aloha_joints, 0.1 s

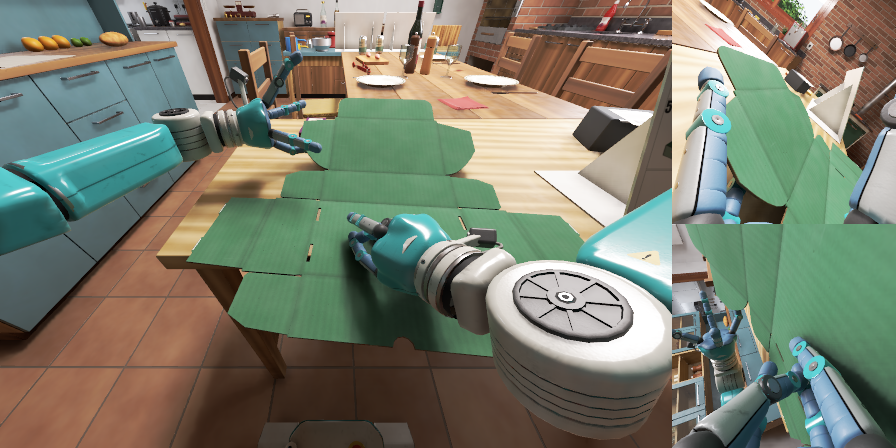R joints 57 32 -105 122 -27 -81 -26, 384 -41 796, 83 40 -38, -55 57 -61, 0, tips 0 18 113, 16 0 130, 0 19 130, -18 0 131. L joints 40 13 -17 55 116 -54 79, 604 51 868, 35 -94 0, -11 -4 99, 126, tips 0 97 106, 71 0 125, 0 -52 124, -101 0 104. Torso joints 415. Base. Head 0 43. Camera 158 0 1012, 73 0 -68, 0 -100 0
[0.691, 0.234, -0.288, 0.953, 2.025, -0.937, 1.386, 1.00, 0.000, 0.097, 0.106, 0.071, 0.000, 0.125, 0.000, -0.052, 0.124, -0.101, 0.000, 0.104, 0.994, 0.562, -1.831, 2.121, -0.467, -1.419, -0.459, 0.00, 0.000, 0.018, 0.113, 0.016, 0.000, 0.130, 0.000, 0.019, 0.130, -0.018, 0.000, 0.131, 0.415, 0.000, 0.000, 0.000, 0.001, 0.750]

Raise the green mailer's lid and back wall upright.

[0.733, 0.254, -0.268, 0.934, 2.093, -1.092, 1.414, 0.93, 0.000, 0.098, 0.105, 0.077, 0.000, 0.122, 0.000, -0.042, 0.123, -0.101, 0.000, 0.104, 0.991, 0.559, -1.837, 2.101, -0.452, -1.413, -0.463, 0.00, 0.000, 0.021, 0.111, 0.018, 0.000, 0.131, 0.000, 0.018, 0.130, -0.018, 0.000, 0.131, 0.414, 0.000, 0.000, 0.000, 0.000, 0.749]
